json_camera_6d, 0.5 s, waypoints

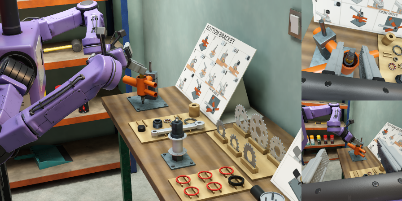R -114 -137 1457, 1 -32 95, 95 -30 -12, 94. L -37 -120 1912, 82 38 43, 30 36 -88, 32. Camera 1645, -4 -92 -38
{"right": {"position": [-0.114, -0.137, 1.457], "rotation": [-0.325, -0.897, -0.299, 0.946, -0.304, -0.115], "gripper": 0.094}, "left": {"position": [-0.037, -0.120, 1.912], "rotation": [0.492, -0.852, -0.180, 0.302, 0.361, -0.882], "gripper": 0.032}}

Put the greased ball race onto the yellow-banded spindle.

{"right": {"position": [-0.114, -0.137, 1.457], "rotation": [-0.324, -0.898, -0.298, 0.946, -0.304, -0.115], "gripper": 0.094}, "left": {"position": [-0.035, -0.149, 1.892], "rotation": [0.543, -0.813, -0.210, 0.206, 0.371, -0.906], "gripper": 0.032}}
